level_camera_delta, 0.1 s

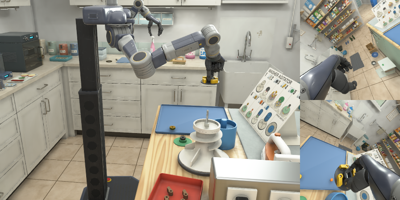R 285 344 1269, 0 100 0, 45 0 89, 16, tips 15 25 124, 15 67 125, 6 45 63, -10 42 56, -22 41 51. L 35 229 2022, 0 100 0, -100 0 -2, 40, tips 15 -19 124, 21 -74 125, 4 -75 125, -12 -75 122, -27 -77 109. Base. Camera 635, 0 34 94, 100 0 0

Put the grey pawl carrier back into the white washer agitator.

R500499502500500500485t500514496i502487496m500500500r500501499l500500500 L500501503500500500501t500500500i500501500m500499500r500500500l500500500 B499480493
